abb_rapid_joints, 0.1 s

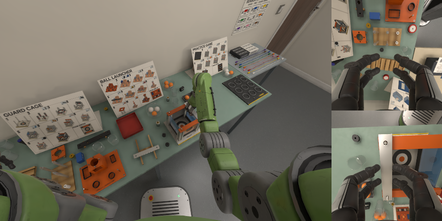R joints 2 13 40 55 127 138 9, 577 -214 159, 0 -1 -100, -45 90 0, 26, tips 19 -21 146, 18 20 146, -18 21 146, -18 -21 146. L joints 70 -5 86 36 71 -161 28, 232 617 284, 0 -1 -100, -89 -46 0, 30, tips 18 23 146, 18 -23 147, -18 -23 147, -18 23 146. Torso joints 821. Base. Camera 106 -3 838, 58 -4 -81, -6 -100 0
T_ROB_R: MoveAbsJ [1.9,13.0,40.3,54.6,126.9,138.3,8.8], vmax, fine, tool0;
T_ROB_R: g_MoveTo 25.8;
T_ROB_R: Set_thumb [18.7,-21.4,146.0];
T_ROB_R: Set_index [18.4,20.5,146.4];
T_ROB_R: Set_middle [-18.4,20.7,146.1];
T_ROB_R: Set_ring [-18.4,-21.0,146.3];
T_ROB_L: MoveAbsJ [70.4,-4.8,86.3,35.5,71.4,-160.6,28.2], vmax, fine, tool0;
T_ROB_L: g_MoveTo 30.5;
T_ROB_L: Set_thumb [18.3,23.2,146.2];
T_ROB_L: Set_index [18.4,-23.3,146.7];
T_ROB_L: Set_middle [-18.4,-23.3,146.6];
T_ROB_L: Set_ring [-18.4,23.1,146.4];
Set_torso [820.9];
Set_base [0.0,0.0,0.0];

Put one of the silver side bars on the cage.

T_ROB_R: MoveAbsJ [1.7,11.7,44.8,53.8,123.8,143.1,4.6], vmax, fine, tool0;
T_ROB_R: g_MoveTo 26.2;
T_ROB_R: Set_thumb [18.7,-21.3,145.9];
T_ROB_R: Set_index [18.4,20.6,146.3];
T_ROB_R: Set_middle [-18.4,20.8,146.0];
T_ROB_R: Set_ring [-18.4,-21.0,146.2];
T_ROB_L: g_MoveTo 30.6;
T_ROB_L: Set_thumb [18.3,23.2,146.1];
T_ROB_L: Set_index [18.4,-23.4,146.7];
T_ROB_L: Set_middle [-18.4,-22.7,146.5];
T_ROB_L: Set_ring [-18.4,23.2,146.4];
Set_base [0.1,-0.1,0.0];
